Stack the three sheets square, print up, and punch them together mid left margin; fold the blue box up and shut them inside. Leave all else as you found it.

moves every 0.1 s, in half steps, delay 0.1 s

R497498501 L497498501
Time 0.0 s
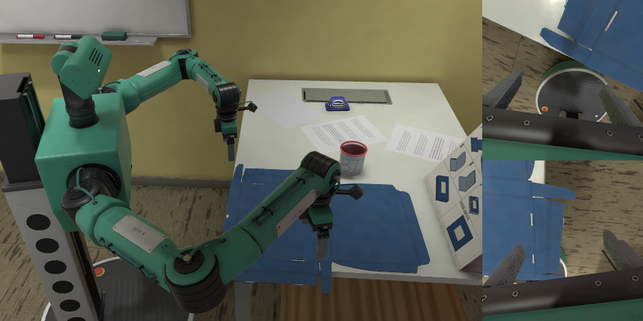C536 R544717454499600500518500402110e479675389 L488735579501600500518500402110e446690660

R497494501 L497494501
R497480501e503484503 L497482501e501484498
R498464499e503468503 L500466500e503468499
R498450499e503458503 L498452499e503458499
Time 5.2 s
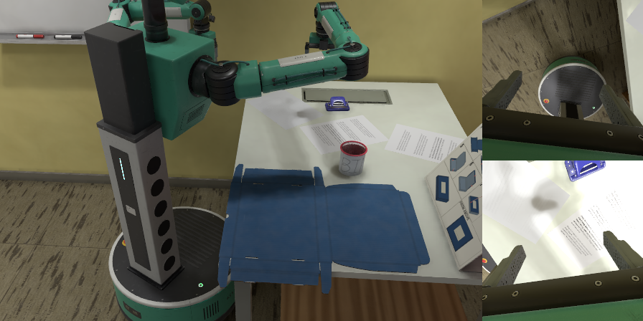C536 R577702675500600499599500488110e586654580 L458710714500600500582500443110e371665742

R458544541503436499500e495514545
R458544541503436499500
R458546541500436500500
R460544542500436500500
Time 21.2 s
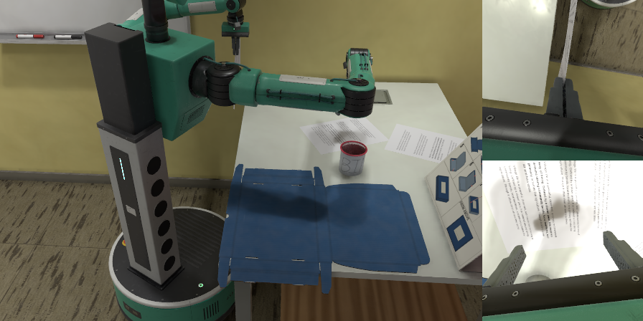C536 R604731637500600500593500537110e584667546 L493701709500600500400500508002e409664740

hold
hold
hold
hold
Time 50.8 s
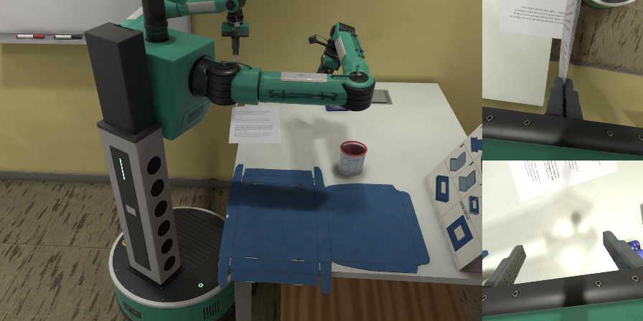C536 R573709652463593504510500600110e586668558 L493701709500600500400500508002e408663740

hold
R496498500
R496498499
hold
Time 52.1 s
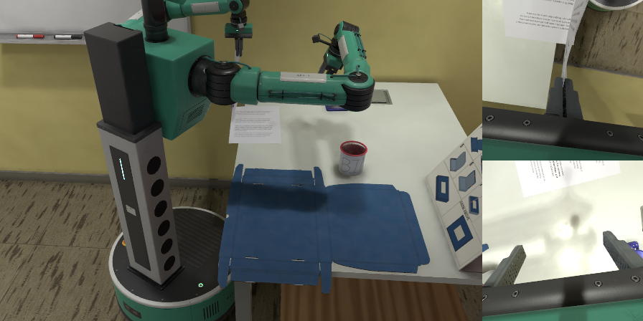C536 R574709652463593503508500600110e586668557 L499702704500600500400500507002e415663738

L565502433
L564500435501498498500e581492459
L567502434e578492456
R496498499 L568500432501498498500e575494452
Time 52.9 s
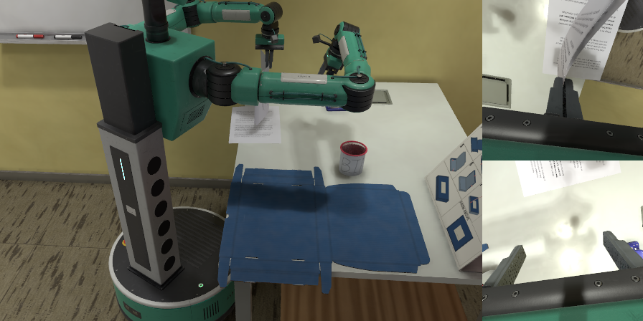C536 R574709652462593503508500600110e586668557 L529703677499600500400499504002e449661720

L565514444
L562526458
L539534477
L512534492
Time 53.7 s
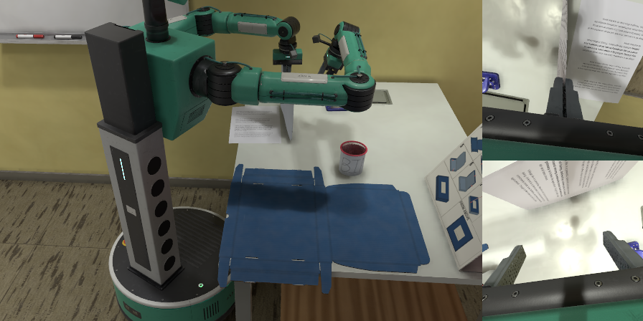C536 R574709652462593503508500600110e586668557 L544713664503600500400503502002e461666708

L412514506498500462500e402524588
L408518504498500462500
L412524504498500462500
L419530502498500462500
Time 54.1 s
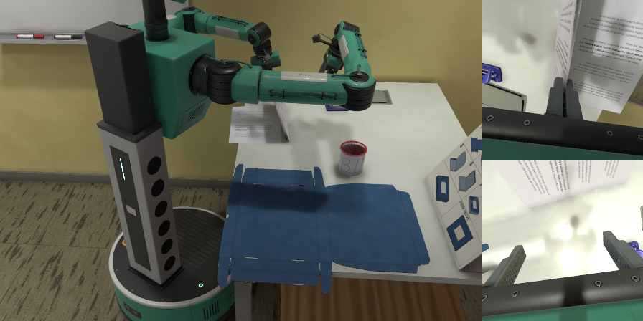C536 R574709652462593503508500600110e586667557 L527717665529596500404529502002e442671725

L428532503498500462500
L435534502500500463500
L444534501500500463500
L452534502498500461500
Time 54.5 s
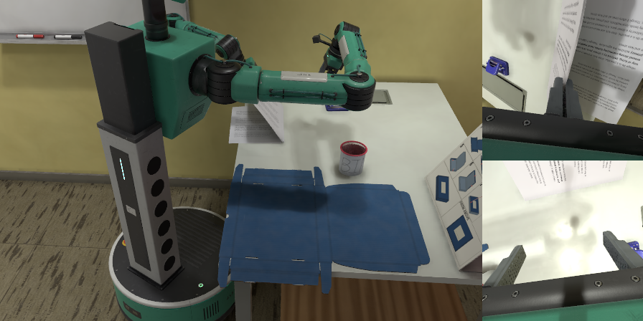C536 R574709652462593503508500600110e586667557 L512724665553585499415553502002e422682735

L456532502498500461500
L461530502500500463500
L465532501500500468500
L471534502498500471500
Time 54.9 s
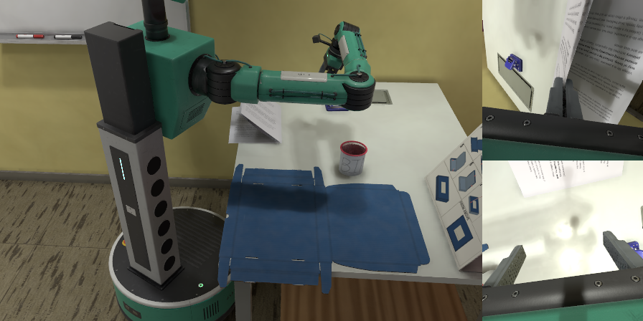C536 R574709652462593503508500600110e586667557 L503730665574567498433574502002e403697737

L473534502500500474500
L476536501498500471500
L478538502499500470500
L480542503499500470500
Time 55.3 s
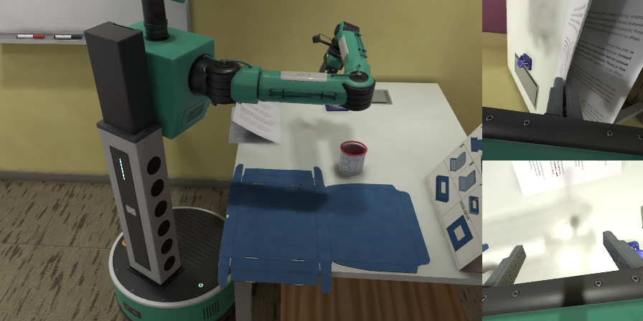C536 R574709652462593503508500600110e586667557 L497737666586551498449586501002e386711732

L480542501499500470500
L483544500499500470500
L485542500500498472500e430566442
L488540502500498474500
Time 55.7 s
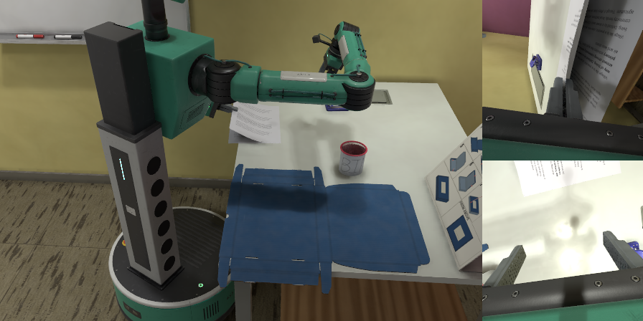C536 R574709652462593503508500600110e586667557 L494746666595532497468595501002e368725722

L491536501499500476500
L491530501499500480500
L494520500
L498506499500500496500
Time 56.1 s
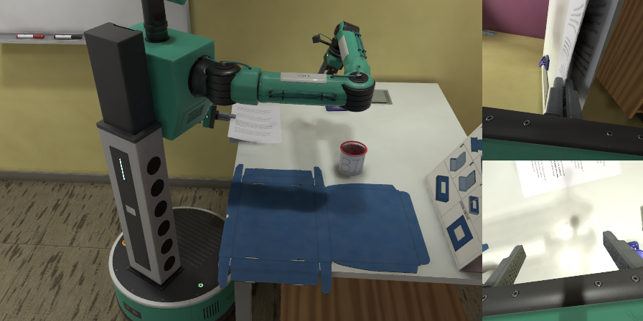C536 R574709652462593503508500600110e586668557 L492754666599516497484599500002e356736709

L500498500501500498500
hold
hold
hold
R464526509499500491460
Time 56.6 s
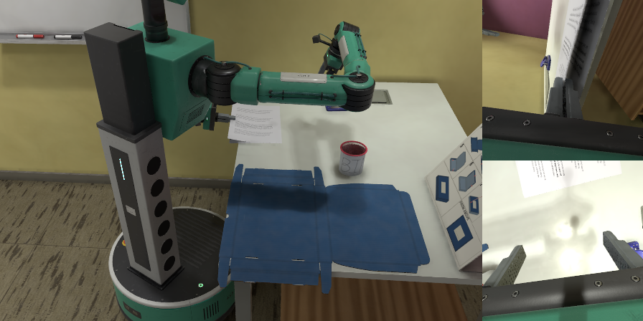C536 R574709652462593503508500600110e586668557 L491755666599514497486599501002e355738707

R428556519498498482500
R411572525497496480500
R411570525499498480500e503516540
R411570523499498480500e503512551
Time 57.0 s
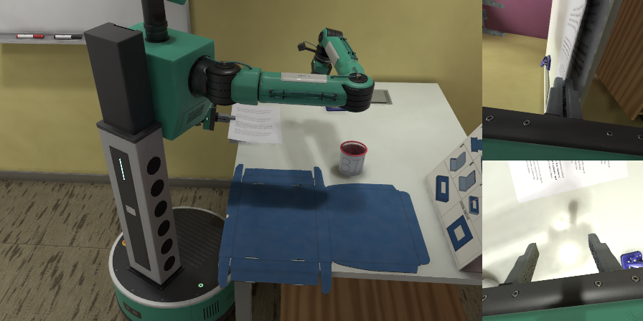C536 R563719655472596502506500600070e586670561 L491755666599514497486599501002e355738707

R412568521499496480500
R413566524499496480500
R413568524499498480500
R414570522500498478500
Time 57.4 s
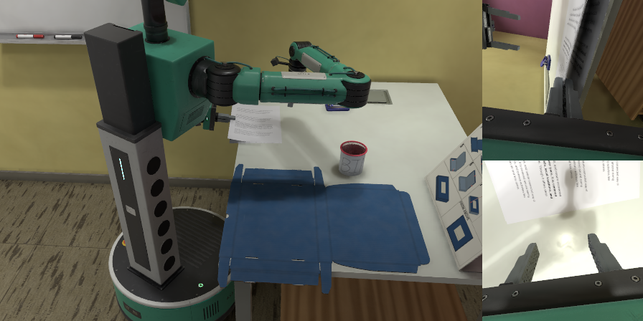C536 R545734659486599500504500600070e587674572 L491755666599514497486599501002e355738707

R419574519499498480500
R431584516499498487500
R449590510500498494500
R471566502e488534525
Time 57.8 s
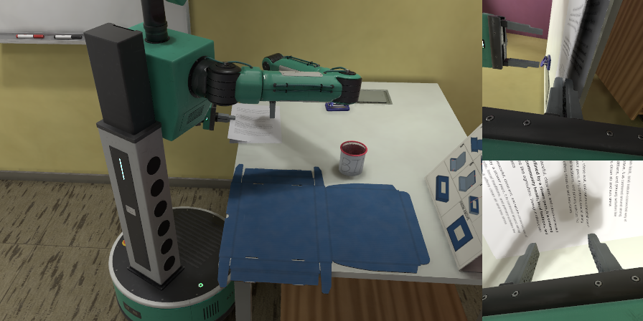C536 R528750664499600500503500600070e584682590 L491755666599514497486599501002e355738707

R490534498e494512509
R499514497
R501512498
R500506500
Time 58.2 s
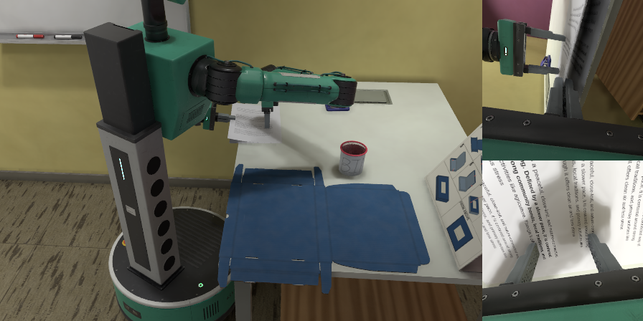C536 R525760664500600500503500600070e582687593 L491755666599514497486599501002e355738707

L498498499500500500510
L498496499
L500492500500500500503
hold
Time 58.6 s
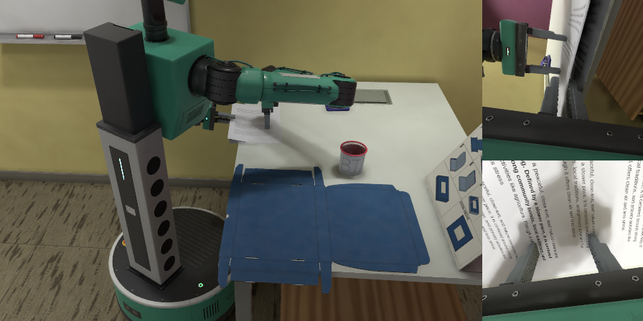C536 R525761664500600500503500600070e582687593 L491755666599514497486599500012e355738707

L496496499
L477496499
L459496501
L448496501
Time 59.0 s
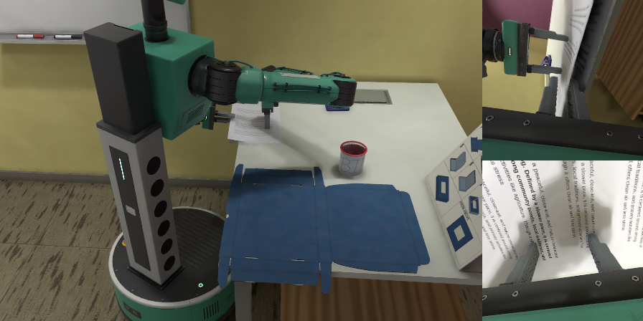C536 R525761664500600499503501600070e582687593 L490754666599514497486599500015e353737707

L452496500501500503500
R500492500 L468496498500500517500
R500480500 L486498499501500535500
R504476500502500501540 L494502500502500548500
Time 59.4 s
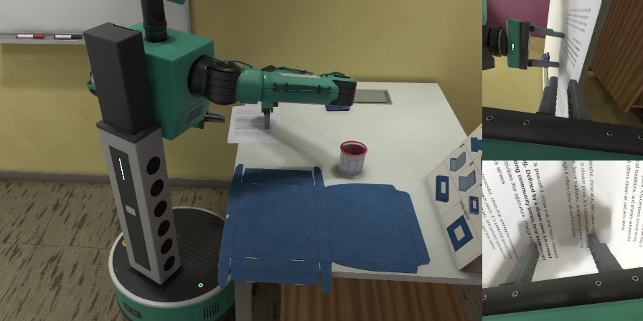C536 R524760664500600500503500600070e582687593 L481754666598519497481598500015e345732708

R512484496 L491504496503500557500
R519492497 L487504495503502562500
R522494498 L484502496503502564500e616428572
R522494498 L486502497500498560500
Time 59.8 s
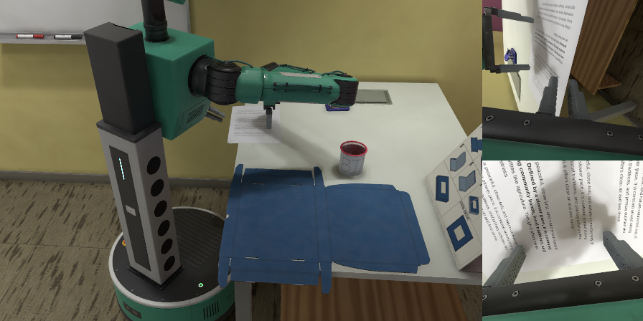C536 R527757664500600500503500600110e583685591 L479754666584554498446584501015e362718726

R522494498 L488502497498492555500
R520494497 L490500498492480546500
R520494497 L492498499487462533500
R520494497 L494498500484450524500
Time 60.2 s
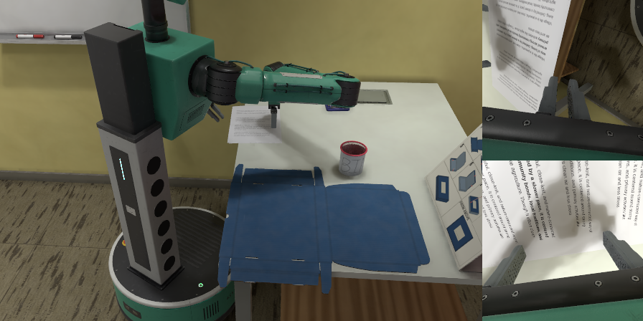C536 R532756664499600500502500600110e584684588 L476755666558582501419558494015e383709734

R520494499 L496500500484444519500
R520494499 L497500501484444517500
R522496498 L496502500484444517500e540528481
R522496498 L496502500484444519540
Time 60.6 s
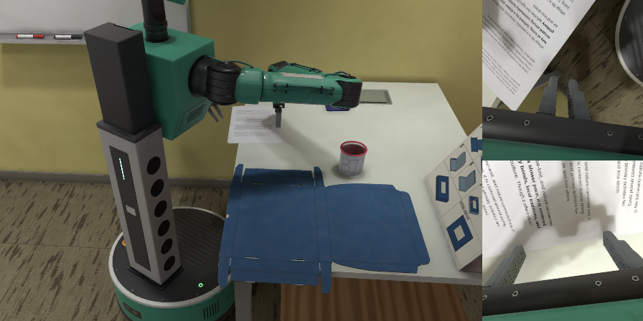C536 R536755664499600500503500600110e585683585 L475755667542590509420542457015e392716730

R522494498 L496502500484444519540
R516494498 L496500499488454515540
R507496499 L496500499493476508540
L496500499499494502540
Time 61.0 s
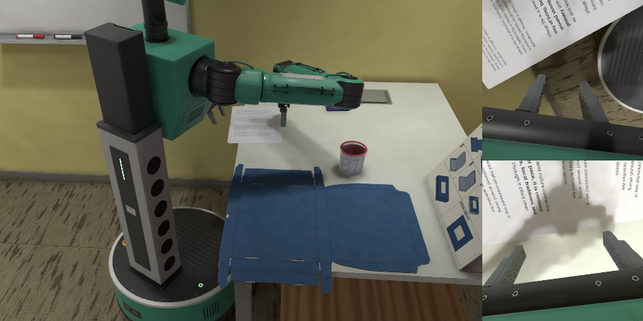C536 R541755664499600500503500600110e585682583 L475756667526596512439526425055e399722726

R497498501499500497500 L498498499500500500535
L498498499
hold
hold
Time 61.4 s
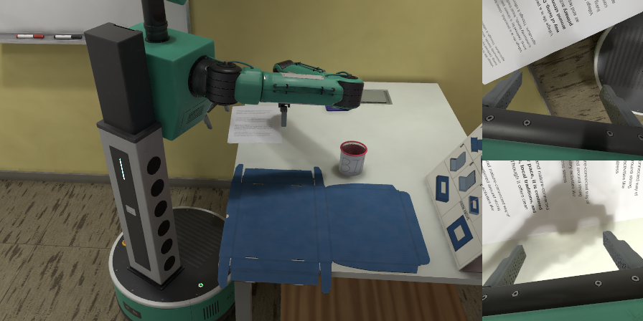C536 R541755664500600500502500600110e585682583 L475756667525596512441524423110e399722725

hold
hold
hold
L501500498
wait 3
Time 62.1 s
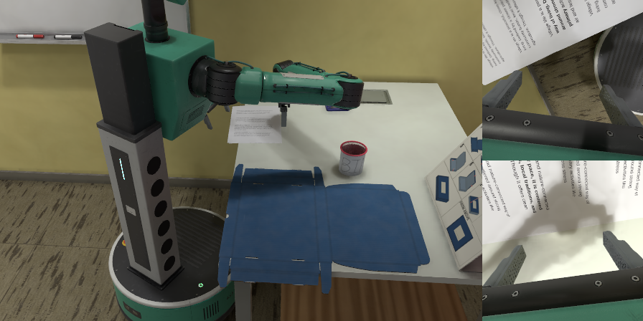C536 R541755664500600500503500600110e585682583 L475756667525596512441525423110e400722725

R507498499 L496500499493478506500
R516498498 L494502498488456515500e519506490
R518502498 L495502496484446517500e532480506
R513510499 L497502497484444519500e534454522
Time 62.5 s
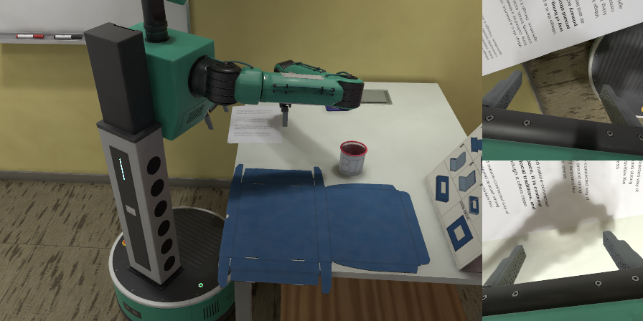C536 R543755664500600500503500600110e585682582 L475756666519598510452518414110e401724724

R507516499 L494502498484444519500e526464517
R501518498 L496508499484448517500e515478510
R498520499 L501538496489464511500e507492505
R496520499 L510562497493482506500e500508496
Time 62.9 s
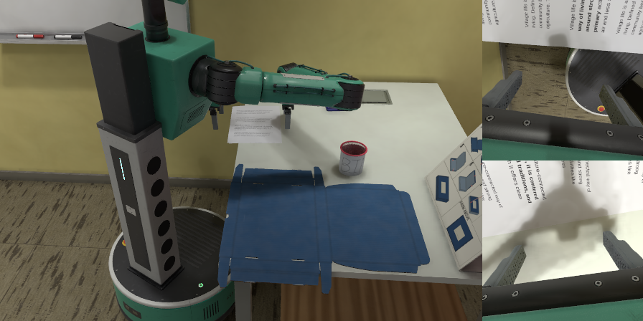C536 R545758663500600500503500600110e585683581 L474758666503600503489503401110e407717727

R484512498500504500500 L517548500497496501500
R472504495500506500500 L520518504500504500500
R463500496502506501500 L519500506501508498500
R464500494502506501500 L517498507500506500500
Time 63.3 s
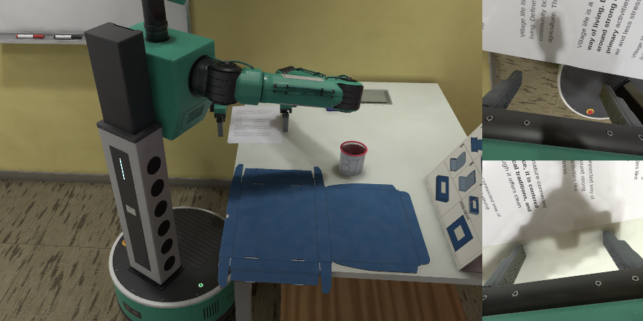C536 R543761663500600500505500600110e585684582 L478767666500600500495500400110e409718726

R475500497500506500500 L516498504500504500500
R487500499 L515498500
L514498497
L513498499
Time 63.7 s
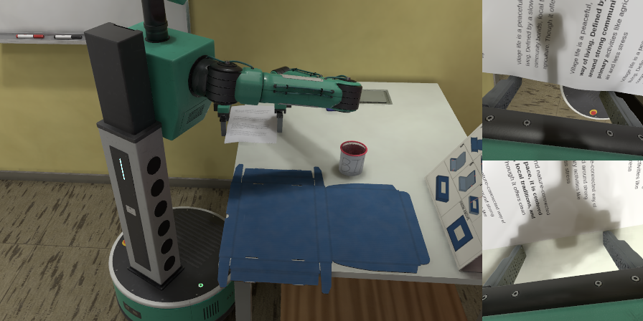C536 R538761662500600500508500600110e584685584 L481767667499600500492500400110e411717725

L508498501
L500498500
L487498499
R499498497 L474498500
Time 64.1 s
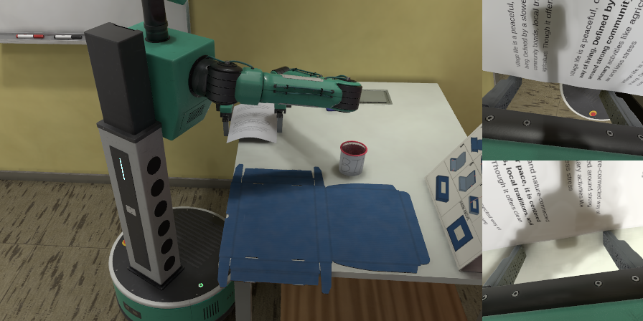C536 R538761662500600499508501600110e584686584 L483767667500600500492500400110e413717725

R508498497 L467494502
R517492494500504500490 L467488508500504500490
R515472474498520499465e507482473 L479474532500522500465
R504452452497538497500e509472461 L493462560500544500500
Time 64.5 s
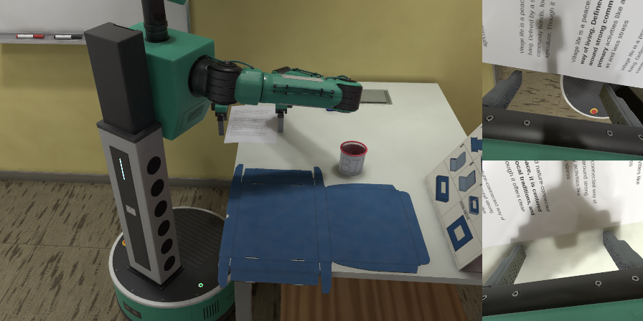C536 R540761662500600499509501600104e585685583 L478766668500600500491500400102e408717727

R490460438493550495500 L505460573498554499500
R481482434491556496500 L514468574498556499500
R475494432489558496500 L519476576500556500500
R473496431487556495500 L524480576500556500500
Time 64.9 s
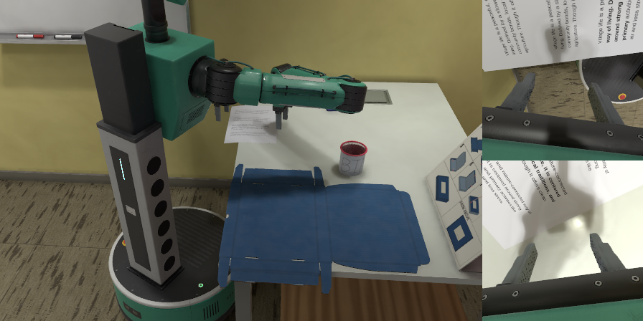C536 R539754650502600495541504591075e586682575 L478759681500600500457500410075e403706734

R472496429487556495500 L525480572500556500500e495452517
R472498429486558497500 L528482571501556498500
R468498434488558497500 L537484564501556498500
R464498438487556495500 L550488554500556500500
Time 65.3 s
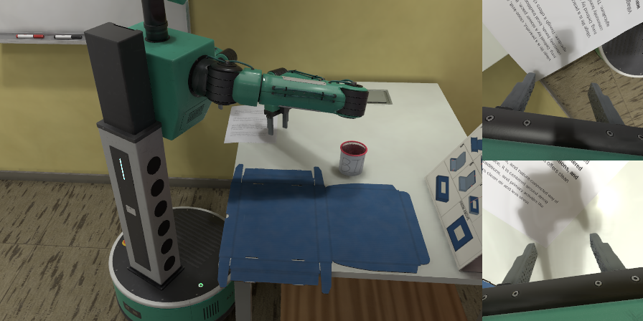C536 R534753636501599485575509566075e586682568 L484755697500600500425500434075e401696737

R453498449488556493500 L569494538500558500500
R443500460487556490500e497514529 L585500523501556498500
R431502473485556488500 L595500516501556498500
R428506480485554488500 L595504514501556498500
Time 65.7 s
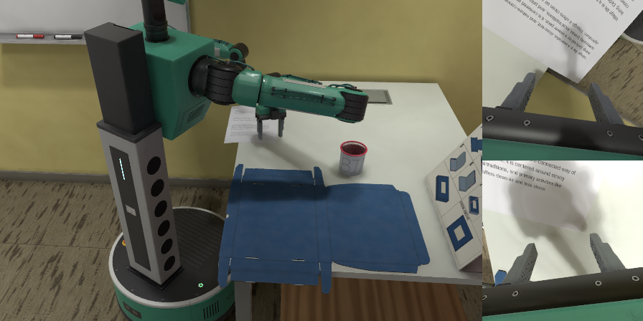C536 R525753624499597477595508530075e585685567 L498754706500600500405499470075e411693736

R433518484487548489500 L582518511501548498500
R445528487489538489500 L564530506501538498500
R466530493493522495500 L535534503501522498500
R484526496498508499500 L513528501
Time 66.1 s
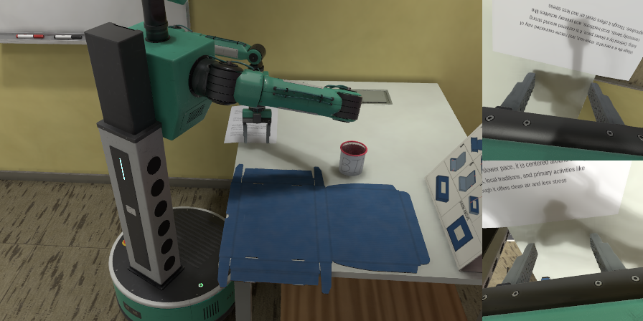C536 R512757621498595468600500496075e583692579 L515757709499600500400499504075e427692730

R496514499 L499516497
R498504499 L497504497
hold
hold
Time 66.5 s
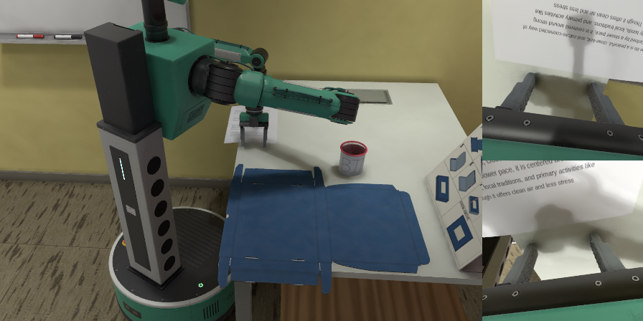C536 R510760621497595468600500492074e583695580 L517761709500600500400500508075e428694729

R500502511 L496500483
R500500522 L495500470
R500500526 L495500470
R502500522 L497500481e505498498
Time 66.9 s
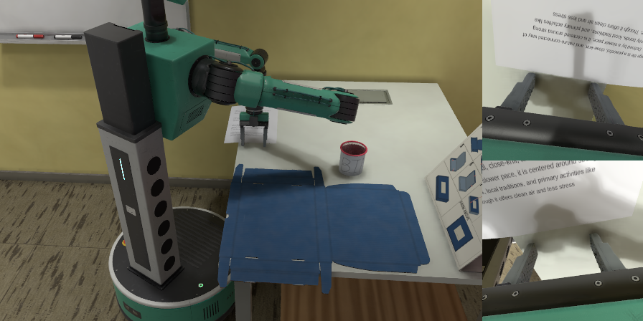C536 R510760622497594467600500492075e582695581 L517761706500600500400500508075e428695729

R500500517 L496500483e507496499
R499500513 L497500486
R499500508 L497500492
hold
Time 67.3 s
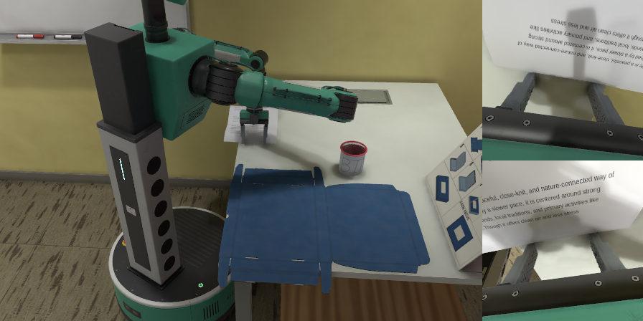C536 R510760625497594467600500492075e582695584 L517761703500600500400500507075e429694729

R497500497 L498500506
R498500488 L499500514
R497500480 L498500521
R500494478500498500535 L497494523500500500525
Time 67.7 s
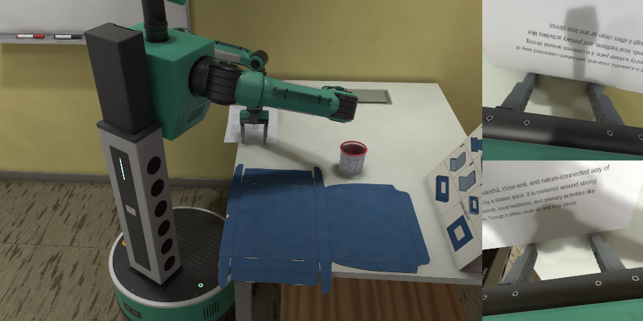C536 R510760625497595468600500492075e582695583 L517761703500600500400500508075e429694729

R516466481501482507500e513466468 L495466524500496500500
R537434487507466514500 L492438525500490500500
R553432495513454520500 L483436528500476500500
R561448505516450524500 L475454531500462500500
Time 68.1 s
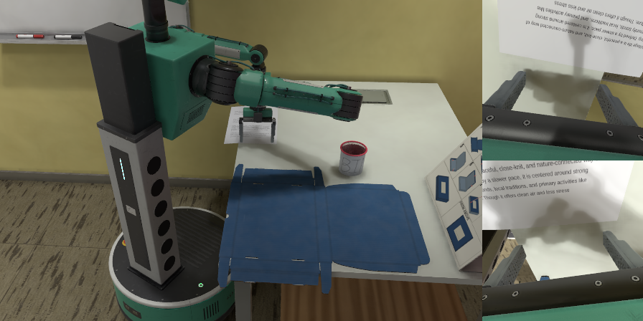C536 R515753622496595470600505504110e584689576 L516755709500600500400500505100e427691731

R567456511516450524500 L471464536500456500500
R568456512518450524500 L470466538500454500500
R567456511518448524500 L468466537499454502500
R567456516518448524500 L468466537499454502500
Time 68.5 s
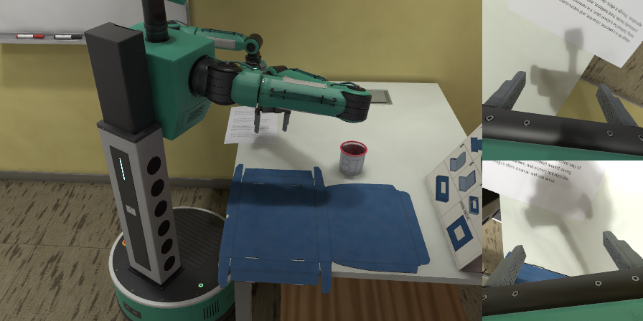C536 R528744623488597479589520541110e585679557 L511746716501600500403501475100e420688734

R575448532522448521500 L468466537502454501500e471482514
R584438548526450517500 L468468537502454501500e469482513
R587430558529450514500 L468468537500454500500e467486513
R588428561529450514500 L469468535500458500500
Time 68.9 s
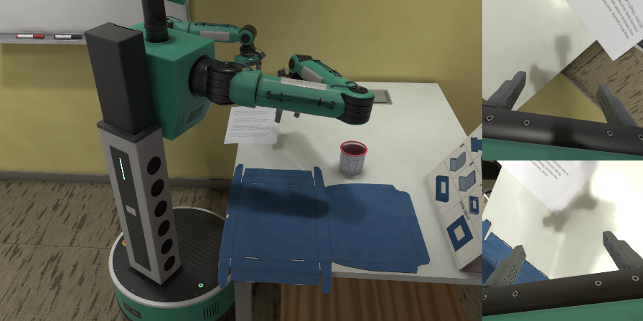C536 R544733630478597488564524573110e584674547 L505740723500600500417500444100e413684737

R587428563529448514500 L479480522500474500500
R584428564529448514500 L491492507
R585430562529450514500e509490547
R578434557527454513500e510488551
